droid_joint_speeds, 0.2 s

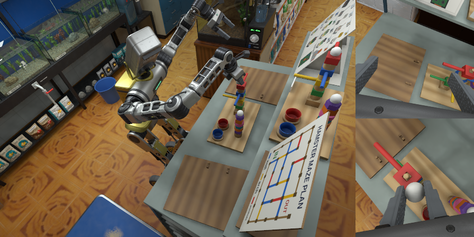R joints 109 4 -75 60 -86 87 10, 536 71 291, 30 35 -89, 76 -65 0, 28. L joints 143 68 -91 108 -89 91 41, 434 319 408, 77 0 -64, 1 -100 0, 110. Torso joints 362. Base. Camera 647 -769 1010, -34 57 -75, 92 35 -16

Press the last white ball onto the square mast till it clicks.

[0.03, -0.33, -0.03, -0.45, -0.02, -0.04, -0.13, 0.77, 0.00, 0.00, 0.00, 0.00, 0.00, 0.00, 0.00, 0.00, 0.000, 0.000, 0.000, 0.00]
